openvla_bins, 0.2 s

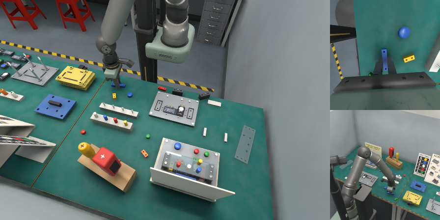R -238 -132 800, -4 56 83, -9 82 -56, 13. Base. Camera 1440, 4 -56 -83

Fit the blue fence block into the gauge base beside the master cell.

142 128 113 128 129 129 0 128 128 128
